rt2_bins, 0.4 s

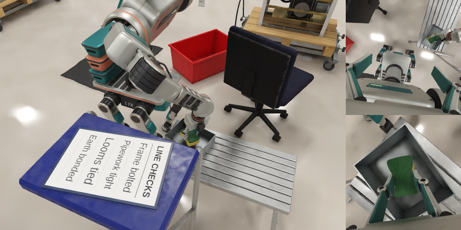R 477 -311 562, -22 17 -96, 62 78 -1, 45. L 418 -22 1113, 0 0 -100, 0 -100 0, 144. Camera 756 -1162 1556, -29 66 -69, 92 40 0

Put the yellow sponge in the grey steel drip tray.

0 128 128 113 128 128 128 179 128 128 128 128 128 128 0
